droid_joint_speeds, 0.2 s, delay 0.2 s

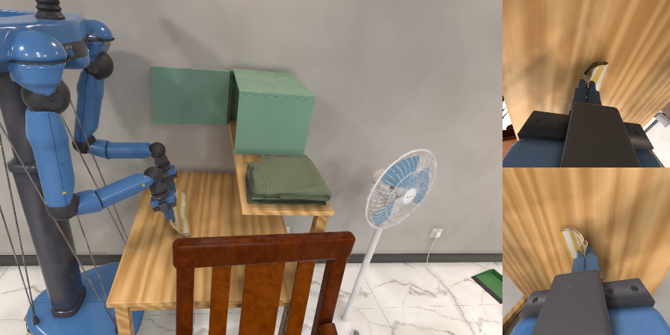R joints -38 -9 107 -9 -84 121, 383 -24 70, 29 3 -96, -95 -11 -29, 5. L joints -5 -22 118 -3 -79 100, 362 202 71, 29 2 -96, 95 8 29, 7. Torso joints 726. Base. Camera 528 -1119 932, 14 87 -47, 99 -10 10

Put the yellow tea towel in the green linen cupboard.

[-0.05, -0.01, 0.15, -0.14, 0.04, 0.08, 0.92, 0.02, 0.01, 0.15, -0.04, 0.05, -0.02, 0.92, 0.000, 0.000, 0.000, 0.00]
